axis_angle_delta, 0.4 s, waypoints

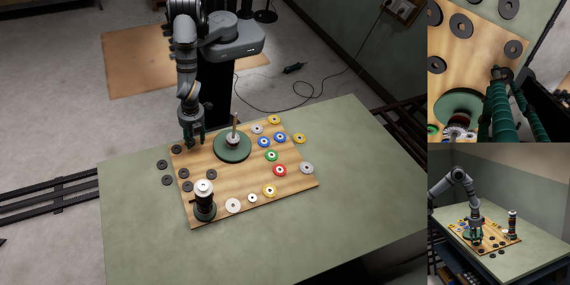R 433 -259 56, 1 0 -100, -43 -90 0, 54. Base. Camera 1012 -372 914, -53 19 -83, 33 94 0

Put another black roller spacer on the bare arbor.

position: 0.8 2.0 15.4; rotation: 0.22 0.02 -0.98 1.9; gripper: 5.0
